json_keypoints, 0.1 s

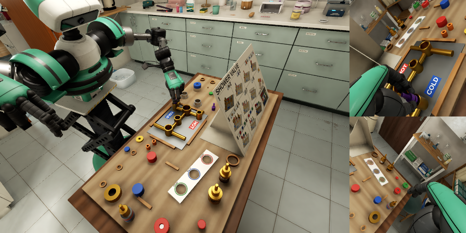R 350 -411 360, 0 0 -100, 100 0 0, 96, tips 15 -12 123, 23 106 124, 6 106 125, -10 40 66, -21 39 60. L 467 66 85, 5 -3 -100, -70 71 -5, 10, tips 15 -34 125, 23 -59 125, 6 -58 126, -10 -43 56, -22 -41 51. Base. Camera 738 -545 604, -30 66 -69, 94 34 -8
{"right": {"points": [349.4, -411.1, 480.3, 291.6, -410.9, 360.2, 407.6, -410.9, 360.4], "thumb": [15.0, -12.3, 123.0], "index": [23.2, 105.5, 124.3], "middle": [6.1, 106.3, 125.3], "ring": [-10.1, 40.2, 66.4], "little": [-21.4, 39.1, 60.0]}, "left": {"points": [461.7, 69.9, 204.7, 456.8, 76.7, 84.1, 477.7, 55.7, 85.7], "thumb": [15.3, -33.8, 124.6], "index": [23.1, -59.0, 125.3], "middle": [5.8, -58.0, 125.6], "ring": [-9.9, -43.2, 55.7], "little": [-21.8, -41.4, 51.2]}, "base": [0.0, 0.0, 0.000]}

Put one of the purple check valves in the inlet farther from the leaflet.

{"right": {"points": [349.7, -411.5, 480.0, 291.9, -411.3, 359.9, 407.9, -411.2, 360.1], "thumb": [14.9, -12.0, 123.1], "index": [22.6, 105.6, 124.3], "middle": [5.4, 106.3, 125.3], "ring": [-10.1, 40.4, 66.3], "little": [-21.1, 38.7, 60.2]}, "left": {"points": [461.5, 71.0, 197.0, 460.4, 73.5, 76.6, 474.5, 59.4, 77.9], "thumb": [15.8, -50.0, 119.6], "index": [22.2, -51.8, 122.9], "middle": [5.6, -49.9, 121.8], "ring": [-10.3, -42.6, 55.8], "little": [-21.2, -40.6, 51.5]}, "base": [0.1, 0.0, 0.000]}
